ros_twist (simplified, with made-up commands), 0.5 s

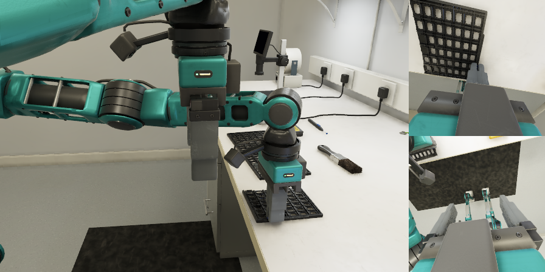R 475 -58 212, 0 0 -100, 0 -100 0, 94. L 627 68 20, 2 0 -100, 3 -100 0, 3. Camera 447 -430 376, 8 93 -36, 100 -9 0

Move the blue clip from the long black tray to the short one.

right_twist: {linear: {x: 0.000, y: 0.000, z: 0.000}, angular: {x: 0.00, y: 0.00, z: 0.00}}
right_gripper: {position: 0.094}
left_twist: {linear: {x: 0.000, y: 0.000, z: 0.000}, angular: {x: 0.00, y: 0.00, z: 0.00}}
left_gripper: {position: 0.009}
